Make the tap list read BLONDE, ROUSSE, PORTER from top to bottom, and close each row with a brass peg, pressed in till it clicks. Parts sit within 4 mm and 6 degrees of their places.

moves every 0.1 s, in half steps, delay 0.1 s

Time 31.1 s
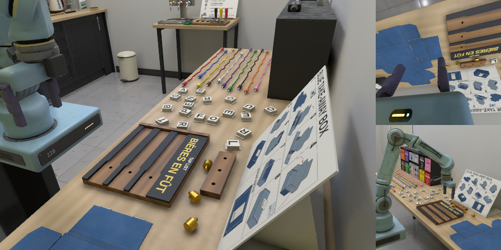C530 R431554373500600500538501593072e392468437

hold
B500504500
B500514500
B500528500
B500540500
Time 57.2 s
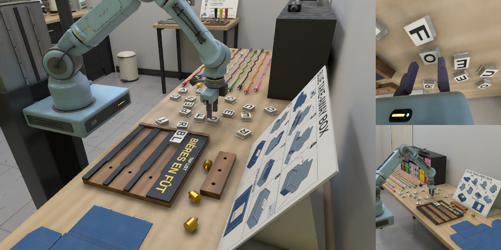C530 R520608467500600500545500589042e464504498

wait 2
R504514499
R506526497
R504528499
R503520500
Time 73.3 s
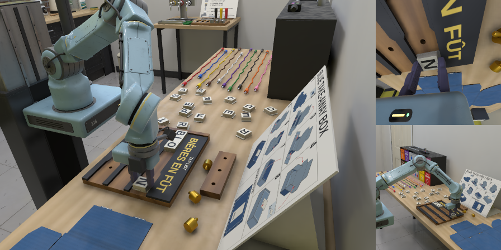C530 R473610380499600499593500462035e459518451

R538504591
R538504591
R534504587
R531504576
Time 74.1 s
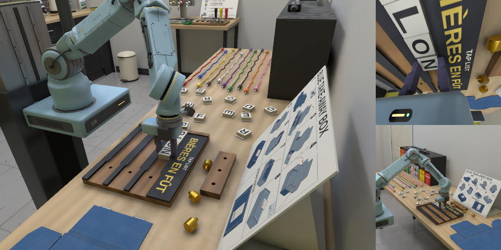C530 R484610407499600499592500462035e464510471

R500502500501500499507
R500500497500500500500
hold
R500500500
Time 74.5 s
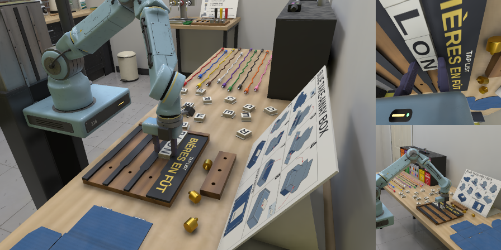C530 R484610407499600499593500462042e464510471

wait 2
R510482502497498500500
R524468505496492501500
R553470518490484504500
R584480530484476504500e529520559
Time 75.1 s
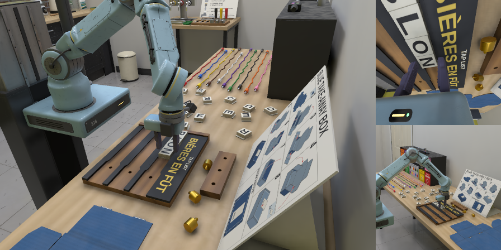C530 R488605408499600497594500466042e465509476

R598490539482472504500e536532563
R601496539480472505500e533536554
R601500536480472502500e530538549
R603500537482472501500
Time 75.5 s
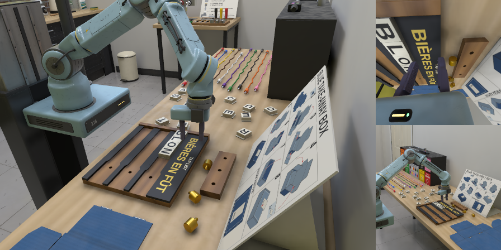C530 R506603415497599485599500483042e470515485

R603498537480472500500
R604498539480472500500
R602498540482472498500
R603500537480472497500
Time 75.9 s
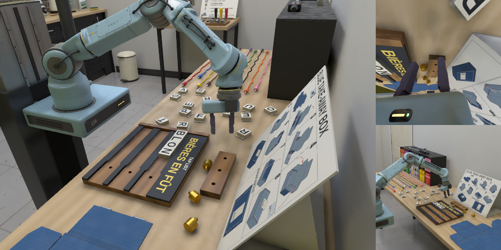C530 R532603424502595469600500508042e477527496

R603500537480472497500
R604500539482472495500
R601502536482472493500
R597506534482474493500
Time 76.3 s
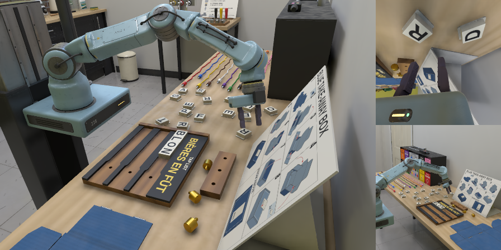C530 R555603432512589457596501528042e481540497

R579514527486478494500
R556520518490484496500
R530518508494490497500
R510512502497496497500
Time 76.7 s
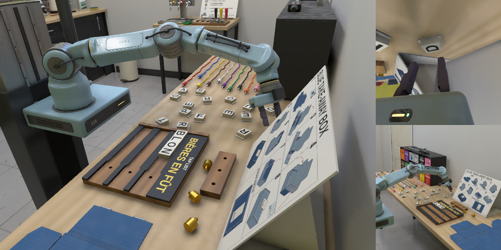C530 R570606438522584451591501542042e483552493

hold
hold
hold
R500500500
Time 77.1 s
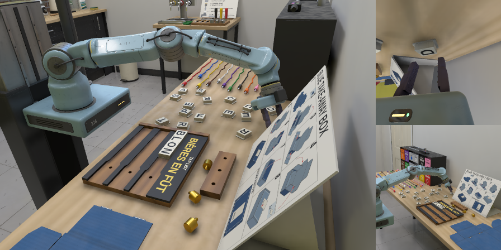C530 R570607438523584451590500543042e483552494

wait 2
R503514494
R504528493
R503530494
R503520500
